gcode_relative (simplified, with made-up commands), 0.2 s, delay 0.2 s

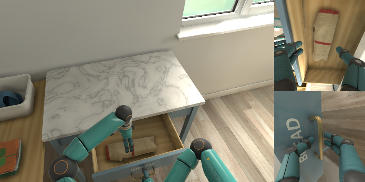R 432 22 737, 76 4 -65, -64 -4 -76, 24, tips 0 -21 146, 12 20 147, -12 20 147. L 576 87 874, -3 0 -100, 100 6 -3, 91, tips 0 55 145, 12 -53 147, -12 -53 147. Base. Camera 135 124 1748, 65 -14 -75, -21 -98 0

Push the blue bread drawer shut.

T1 G91 G1 X0.0 Y0.0 Z0.0 A0.0 B0.0 C0.0 S24.0
T2 G91 G1 X-2.7 Y27.6 Z17.8 A-0.1 B-0.2 C-0.2 S91.9
